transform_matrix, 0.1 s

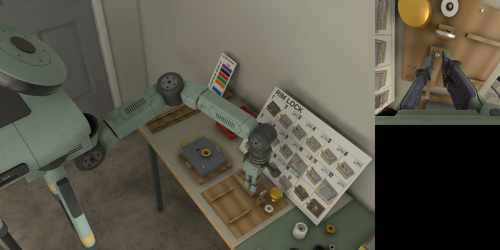R 651 -395 58, -1 0 -100, -99 -14 1, 16. Base. Camera 21 -814 1106, 43 55 -72, 77 -63 -1
matrix: 0.145 -0.989 -0.010 0.651 -0.989 -0.145 -0.005 -0.395 0.003 0.010 -1.000 0.058; gripper: 0.016
base: 0.000 0.000 0.000

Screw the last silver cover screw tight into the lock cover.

matrix: 0.145 -0.989 0.001 0.652 -0.989 -0.145 0.001 -0.395 -0.001 -0.001 -1.000 0.052
